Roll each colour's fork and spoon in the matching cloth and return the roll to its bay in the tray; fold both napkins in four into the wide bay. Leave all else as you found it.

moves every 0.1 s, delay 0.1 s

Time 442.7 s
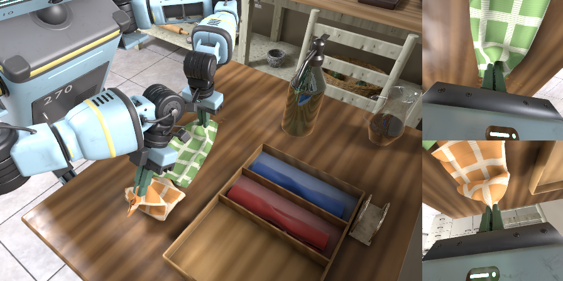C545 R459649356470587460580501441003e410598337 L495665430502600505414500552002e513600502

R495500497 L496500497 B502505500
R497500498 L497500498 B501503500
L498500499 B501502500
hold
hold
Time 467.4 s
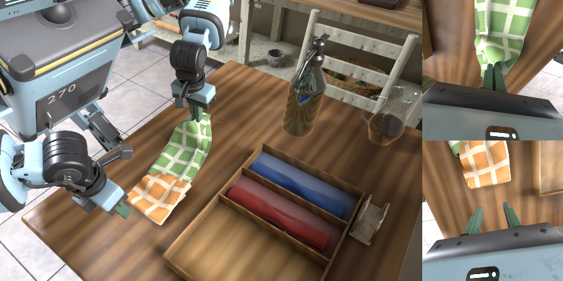C545 R449650346515597520581500441045e366594317 L490651422506599511413500550002e508574487

hold
hold
hold
hold
B500498500
B501492500
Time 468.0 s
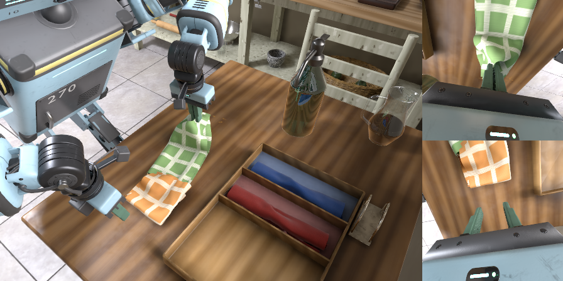C545 R449650346516596521581500441045e365595317 L490651422507599512413500550002e507573486

L500499499 B502484500
L499499498501500500500 B503477500
B503473500
B503472500
B503475500
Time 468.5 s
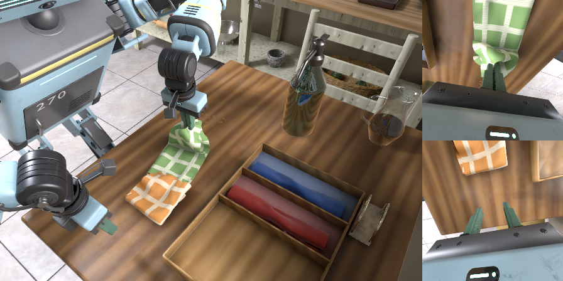C545 R443650336516596521581500441045e360595309 L484651412507599512413500550002e503573477

B502481500
B501490500
hold
hold
hold
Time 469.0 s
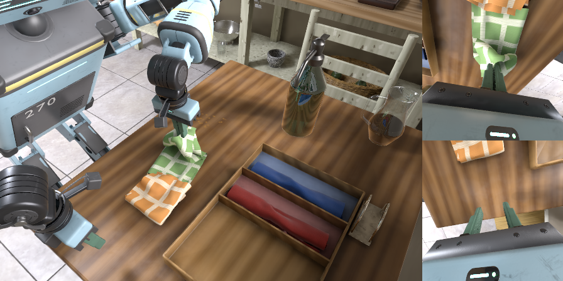C545 R440650330516596521581500441045e356595301 L481651406507599512413500550002e498573470

hold
hold
hold
hold
hold
L500500500501500499500
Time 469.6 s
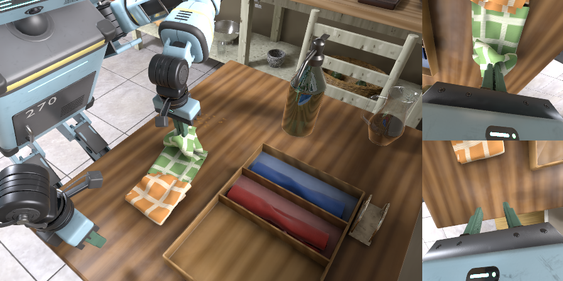C545 R440650330516596521581500441045e356595301 L481651406507599512413500550002e498573470

L500501499502500499500
L499501498504500498500e493492486
L499502498507500496500e488486479
L499502497509500494500e485485474
L499502496510500494500e483488469
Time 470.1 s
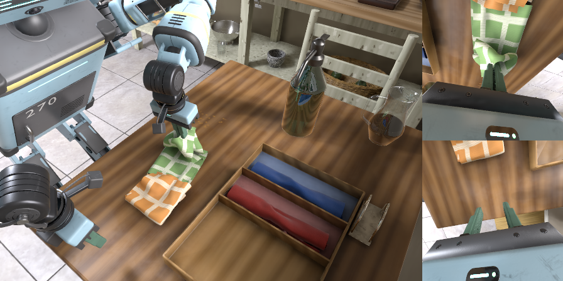C545 R440650330515596521581500441045e356595301 L480652405511597520413500550002e495570464

L499502495511500493500e482491467
L499503495512500493500e481495466
L498504496513500493500e481499466
L498504496513500493500
L498505497512500493500
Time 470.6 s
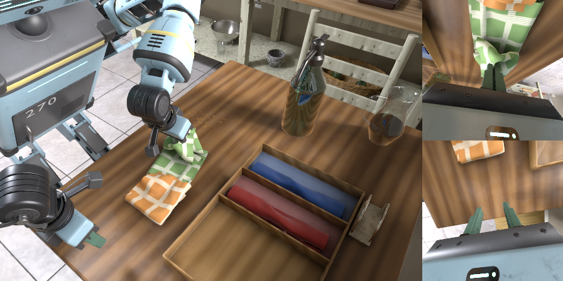C545 R440650330515596521581500441045e356595301 L480653403524588542413500550002e485566446

L499505497512500492500
L499505497512500493500
L499505497511500494500
L499505497509500494500
L500504498507500495500
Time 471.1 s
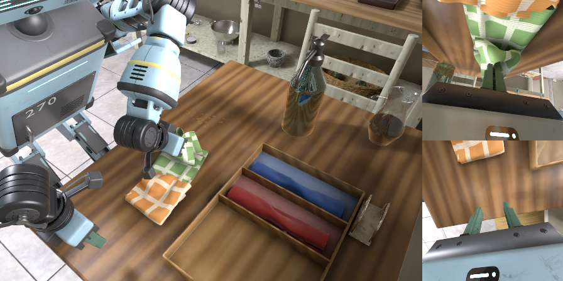C545 R440650330516596521581500441045e356595301 L479656401534573560413500549002e477572431

L500502499505500497500
L500501500503501499500
hold
hold
L499500500500500500500
L499500499
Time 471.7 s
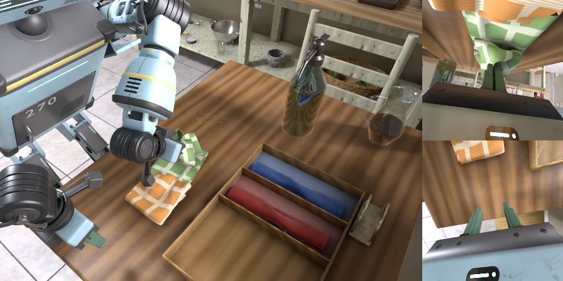C545 R440650330516596521581500441045e356595301 L479657401537567564413500550002e474575426

L499501498
L499501497
L498502496
L497503494499500501500
L496503493498500501500
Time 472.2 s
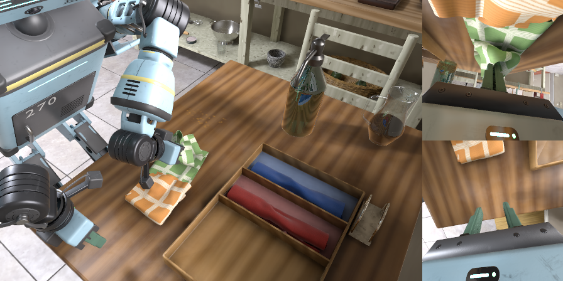C545 R440650330516596521581500441045e356595301 L478658399537567564413500550002e473576425

L495504492497500501500
L495505491497500502500
L496505492497500502500
L497505494497500501500
L498504496498500501500
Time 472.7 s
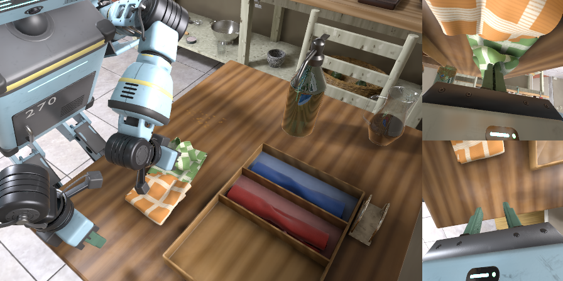C545 R440650330516596521581500441045e356595301 L476660395535572560413500550002e473578424

L499502497
L499501498499500501500
hold
hold
hold
L500500500500500500540
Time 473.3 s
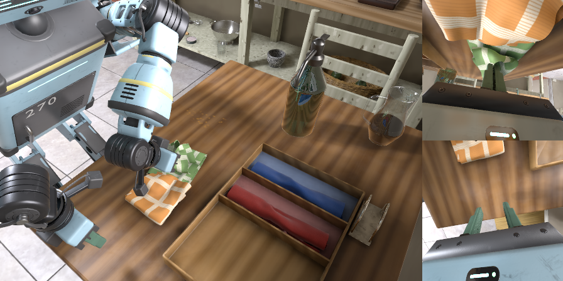C545 R440650330516596521581500441045e356595301 L475661394534573559413500550002e473578424

L500500500500500500540
L500500500500500500540
L500500500500500500534
hold
hold
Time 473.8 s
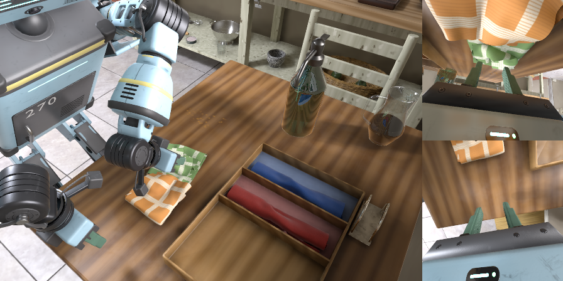C545 R440650330516596521581500441045e356595301 L475661394534573559413500550050e473578424

hold
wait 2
L500496500498500501500
L500491500495500503500
L500486500491500505500
L500484500489500506500
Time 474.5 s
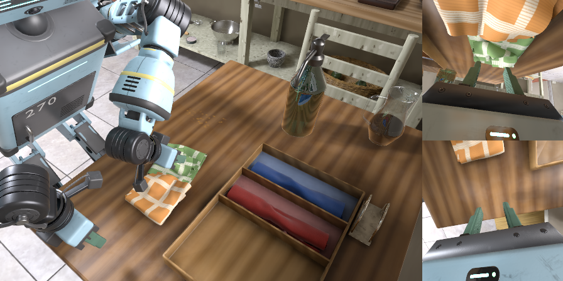C545 R440650330516596521581500441045e356595301 L475658394532577555413500550050e474576426

L501483501488499507500
L502484502487500508500
L504485505485500509500
L505487508485500509500
L506490510485500509500
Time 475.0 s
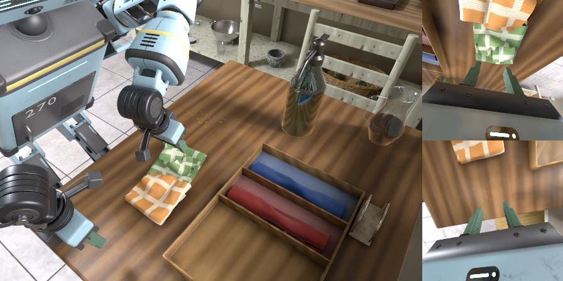C545 R440650330516596521581500441045e356595301 L476649395519593533413500550050e483567442

L506493512484500509500
L507496513484500509500
L508497513486500509500e522515547
L505499508492499506500e515514530
L502500503497499502500e505507509
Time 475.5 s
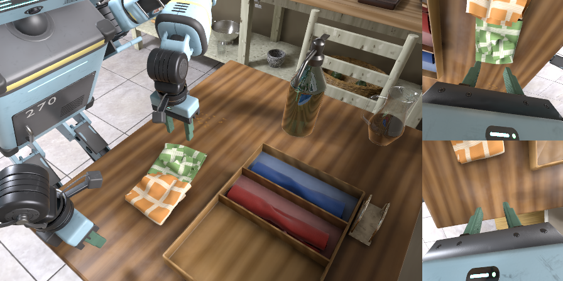C545 R440650331516596521581500441045e356595301 L480646402503600505413500550050e495568469

hold
hold
L501501501
L501502501499500501496
L502504502497500501500
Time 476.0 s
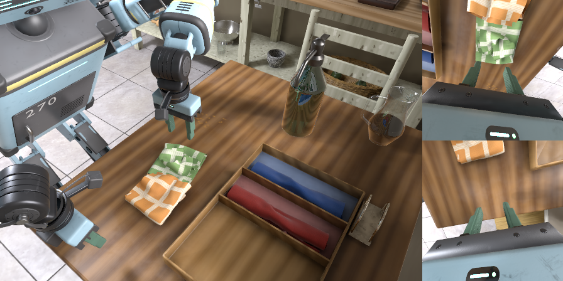C545 R440650330516596521581500441045e356595301 L480647402502600504413500549050e497570471

L503505504496500502495
L504506506495499503500
L506508507494499503495
L506509507493499504500
L506509507493499504494
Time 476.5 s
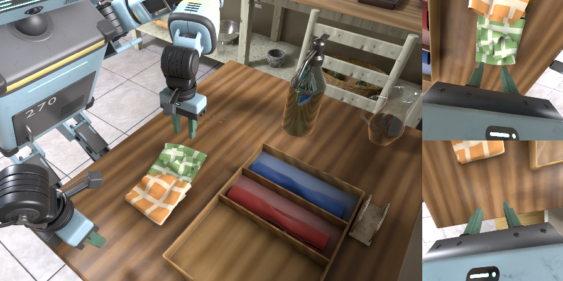C545 R440650330516596521581500441045e356595301 L483650405497600495413500549036e499573479

L506509508493499504500
L506509508493499504495
L506509507493499504500
L506509507493500504500
L505510506495500503500
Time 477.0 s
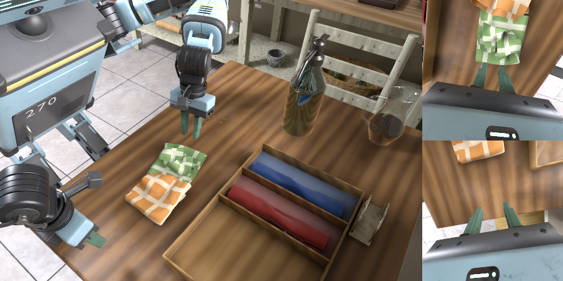C545 R440650330516596521581500441045e356595301 L486655409490598481412500547025e502581492

L503512504
L501513501499500500500
L500514501
L501515501
L501514500
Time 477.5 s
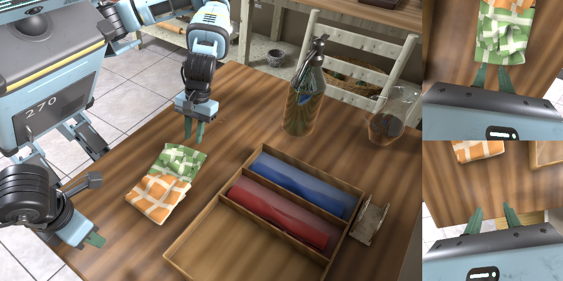C545 R440650330516596521581500441045e356595301 L487662410488597477412500547025e503586496

L499513497
L496510494e501499489
L494506490
L494502488
L494501487
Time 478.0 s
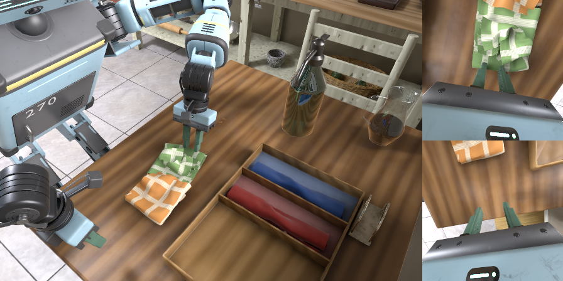C545 R440650330516596521581500441045e356595301 L485667407488597477412500547025e504587492

L493500487
L492499487
L493499488
L495500490
L496500493500499500497
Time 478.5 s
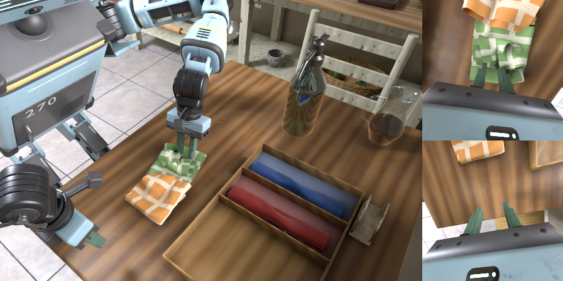C545 R440650330516596521581500441045e356595301 L482667400488597477412500547025e504587484

L497499495
L499499497
hold
hold
L499500500
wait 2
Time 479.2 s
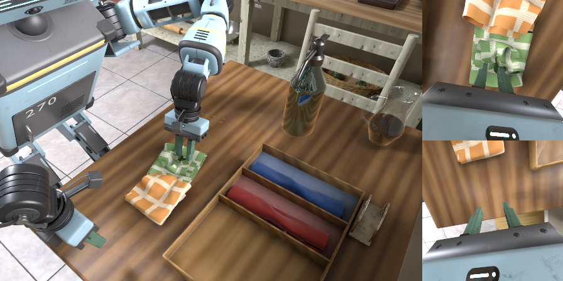C545 R440650330516596521581500441045e356595301 L481667398488597477411500546022e504586481

hold
L500500500499500501500
L500500500497500502500
L500500500495500503500
L500500499493500503500
L500500499490500505500
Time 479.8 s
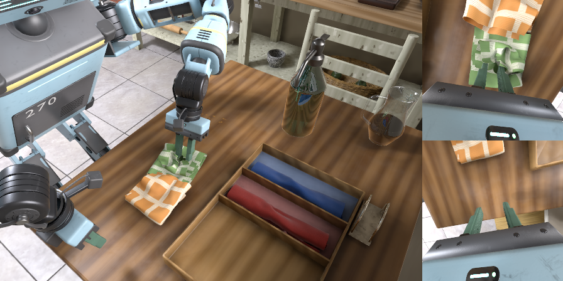C545 R440650330516596521581500441045e356595301 L480667398485595472411500546022e504588484

L499500500488500506500
L499501500488500507500
L499500499487501507500
L499499499487500507500
L499499500488500506500
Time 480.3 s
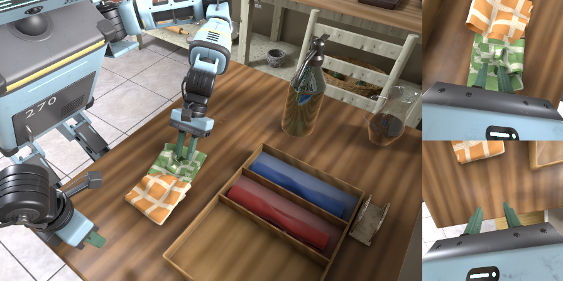C545 R440650330516596521581500441045e356595301 L480667398474584451412500547022e505596496

L499499500490500505500
L499500500492500505500
L500500500494500503500
L501500500497500502500
L500500500498500501500
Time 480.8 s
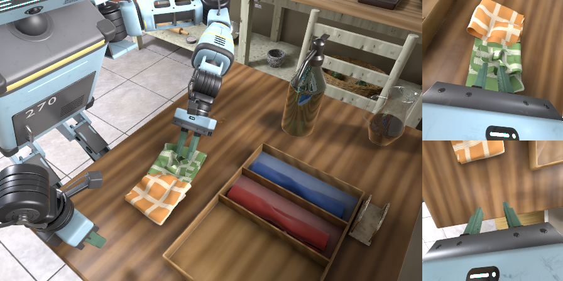C545 R440650330516596521581500441045e356595301 L480667398468573439412500547022e504603504

hold
hold
hold
L499500500501500500490
L498500501501500500490
L498500501500500500490
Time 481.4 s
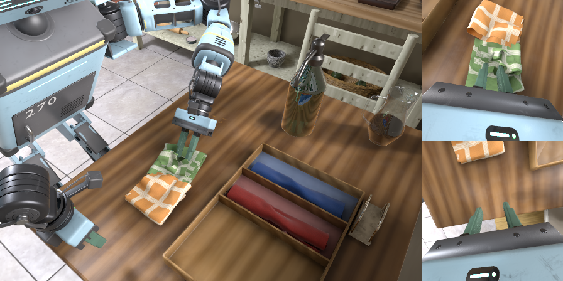C545 R440650330516596521581500441045e356595301 L480667398467572439412500547013e504604505

L499499501500500500494
hold
L500500500500500500504
hold
L500500500500500500495
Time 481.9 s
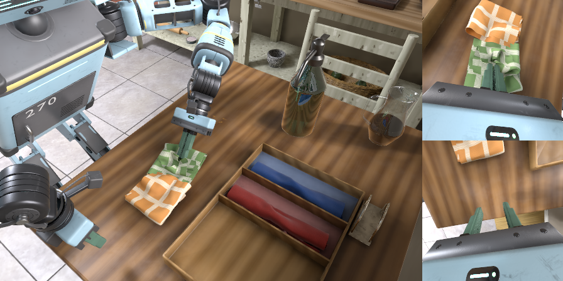C545 R440650330516596521581500441045e356595301 L479667398467572439412500547004e504604505

hold
hold
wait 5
L500500500501500499500e500496497
L500498500502500499500e501492496
L500497500504500498500
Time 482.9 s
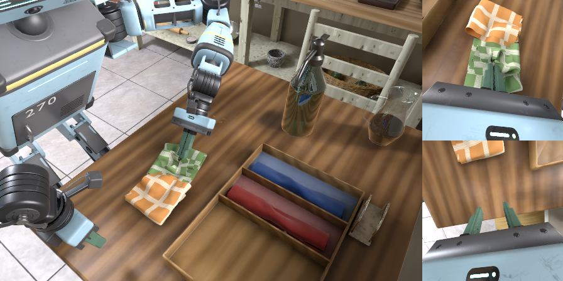C545 R440650330516596521581500441045e356594301 L479666398468573439412500547001e504603505

L500495500507500497500
L501490499509500495500
L500492500511500493500
L501491500512500493500
L501490500513500493500
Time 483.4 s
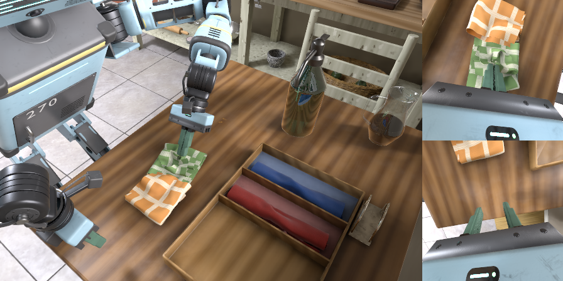C545 R440650330516596521581500441045e356595301 L479663398474583450412500547001e504595499

L500491499513500493500
L498493498513500493500
L497495496513500493500
L498496495513500493500
L498497495513501493500
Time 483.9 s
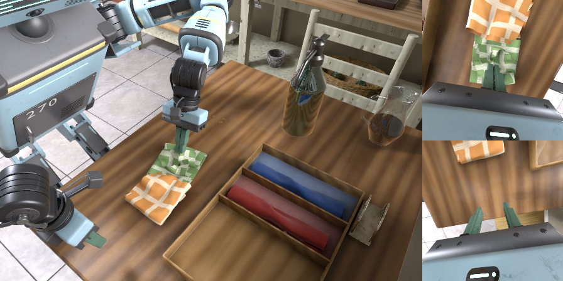C545 R440650330515596521581500441045e356595301 L479659397486595472412500547001e503584484

L497496495513501493500
L497496495513500493500e489481466
L497496495513500493500e485478465
L497496495512501493500e483480466
L497498496513501493500e482485467
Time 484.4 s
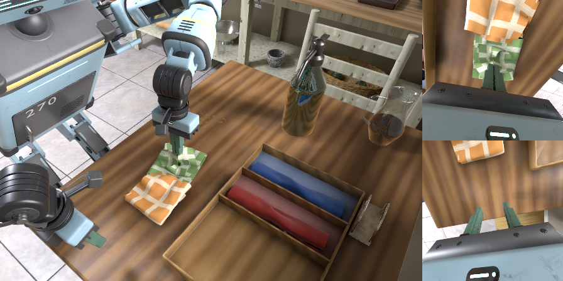C545 R440650330516596521581500441045e356594301 L477657394499600497412500548001e498574465

L497499495513501493500e482490466
L496502494513500493500e481495464
L496503493512500493500
L496503493512501493500
L497503493513501493500
